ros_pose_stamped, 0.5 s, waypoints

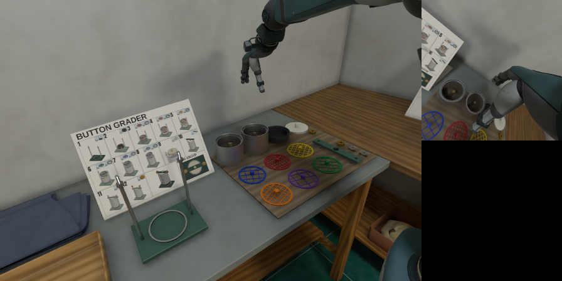R 579 -346 327, 0 0 -100, 82 -57 0, 96, tips 15 -12 123, 21 106 124, 4 106 125. Base. Camera 231 346 586, 54 -67 -51, -81 -57 -11
pose: {position: {x: 0.5789, y: -0.3459, z: 0.3266}, orientation: {x: 0.885, y: 0.465, z: -0.003, w: 0.001}}
gripper: {position: 0.0960}
thumb: {thumb_x: 0.0150, thumb_y: -0.0120, thumb_z: 0.1231}
index: {index_x: 0.0212, index_y: 0.1056, index_z: 0.1243}
middle: {middle_x: 0.0040, middle_y: 0.1063, middle_z: 0.1253}
base: {forward: 0.0000, left: 0.0000, turn_left: 0.000}

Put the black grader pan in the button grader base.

pose: {position: {x: 0.5787, y: -0.3455, z: 0.3268}, orientation: {x: 0.885, y: 0.465, z: -0.002, w: 0.001}}
base: {forward: 0.0000, left: 0.0000, turn_left: -0.129}
